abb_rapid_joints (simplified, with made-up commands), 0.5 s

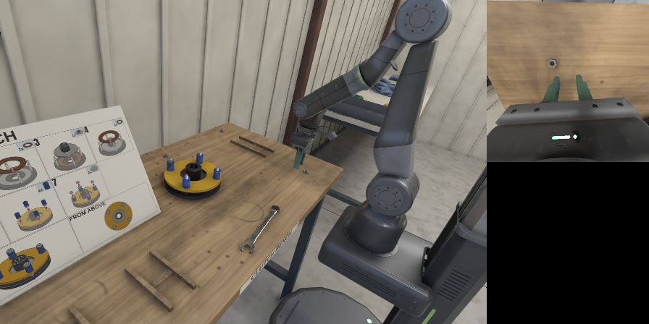R joints 3 19 115 1 46 -10, 375 -81 45, 0 1 -100, -10 99 1, 31. Torso joints 411. Base. Camera 71 816 536, 45 -75 -49, -81 -57 13
MoveAbsJ [3.3,19.1,114.6,0.9,46.3,-9.8], v10, fine, tool0;
g_MoveTo 31.5;
Set_torso [410.8];
Set_base [0.0,0.0,0.0];

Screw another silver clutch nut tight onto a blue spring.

MoveAbsJ [9.6,18.9,117.2,-0.1,44.1,-22.5], v100, fine, tool0;
Set_base [0.1,0.0,0.0];
